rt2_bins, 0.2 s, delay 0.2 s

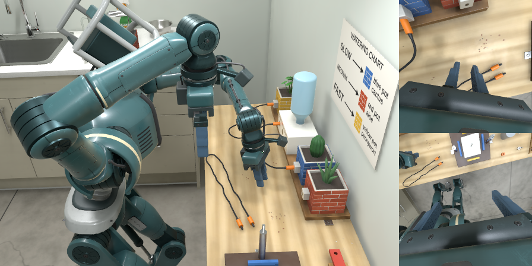R 296 -293 1300, 0 0 -100, 0 -100 0, 110. L 470 -29 940, 21 -11 -97, -44 -90 1, 25. Base. Camera 308 -950 1744, -2 83 -56, 100 0 -4

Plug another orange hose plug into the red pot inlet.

0 128 128 128 128 128 128 0 108 103 122 128 128 82 196 128 128 128
